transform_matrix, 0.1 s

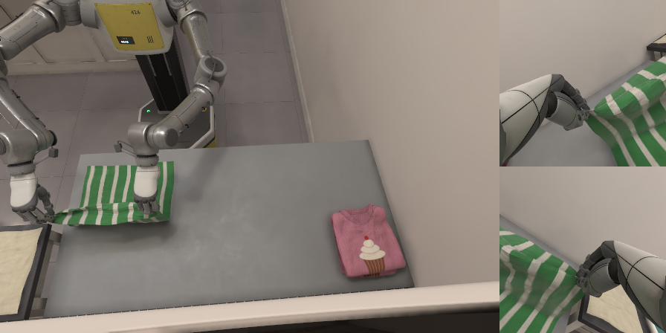R 900 -186 999, 22 5 -97, 97 1 23, 0, tips 18 48 131, 23 63 135, 6 61 135, -11 57 132. L 894 119 1001, 23 -5 -97, -97 -1 -23, 0, tips 19 -49 131, 24 -61 135, 7 -59 134, -11 -55 132. Base. Camera 1191 397 1844, -44 6 -89, 7 100 3
right matrix: -0.019 0.974 0.225 0.900 0.999 0.008 0.050 -0.186 0.047 0.225 -0.973 0.999; gripper: 0.000; thumb: 0.018 0.048 0.131; index: 0.023 0.063 0.135; middle: 0.006 0.061 0.135; ring: -0.011 0.057 0.132
left matrix: -0.006 -0.974 0.227 0.894 -0.999 -0.007 -0.054 0.119 0.054 -0.227 -0.972 1.001; gripper: 0.000; thumb: 0.019 -0.049 0.131; index: 0.024 -0.061 0.135; middle: 0.007 -0.059 0.134; ring: -0.011 -0.055 0.132
base: 0.000 0.000 0.000

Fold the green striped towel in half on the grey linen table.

right matrix: -0.019 0.974 0.225 0.900 0.999 0.008 0.050 -0.186 0.047 0.226 -0.973 0.999; thumb: 0.021 0.074 0.119; index: 0.022 0.044 0.127; middle: 0.006 0.052 0.130
left matrix: -0.006 -0.974 0.227 0.894 -0.999 -0.007 -0.054 0.119 0.054 -0.227 -0.972 1.000; thumb: 0.021 -0.073 0.118; index: 0.021 -0.041 0.126; middle: 0.006 -0.050 0.130
